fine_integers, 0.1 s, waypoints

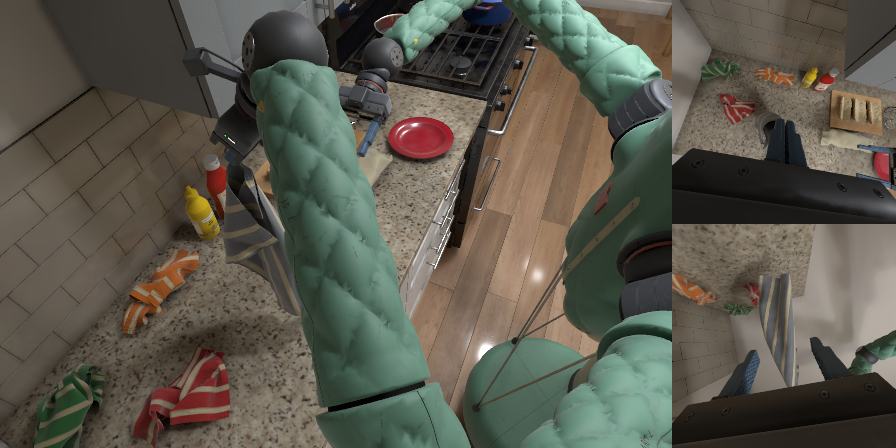R 673 33 784, 13 90 -42, -99 15 1, 71. L 739 291 965, 57 -7 -82, -14 -99 -1, 2. Base. Camera 411 681 1366, 27 -58 -76, -94 -33 -8
67277,3291,78422,-13875,16121,8923,7109,73877,29076,96477,29567,-2055,9286,170,0,0,0

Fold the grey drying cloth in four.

67311,3276,78321,-13988,16133,8798,7109,73902,29070,96542,29555,-2154,9236,146,-11,-78,5
